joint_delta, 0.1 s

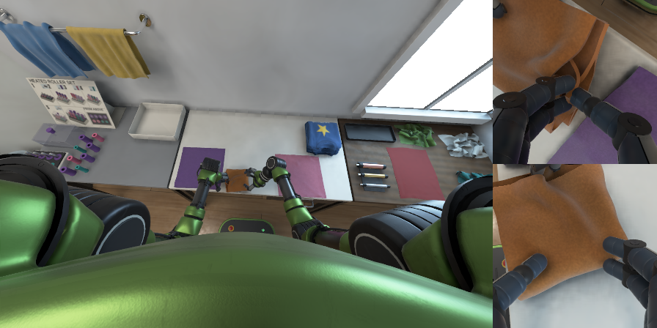R joints -16 -3 81 41 -97 6, 400 17 821, 24 59 -77, 97 -15 19, 54, tips 0 -36 145, 12 35 147, -12 35 146. L joints -9 -12 97 -12 -93 -57, 388 145 815, 17 -40 -90, -37 82 -44, 0, tips 0 2 144, 12 -8 147, -12 -9 147. Torso joints 748. Base. Head 3 66. Camera 92 3 1730, 41 2 -91, 5 -100 0

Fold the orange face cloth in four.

R489503506477495464501i500500500m500500500 L528490504534531474500t500478486i500520490m500523489 B500500500
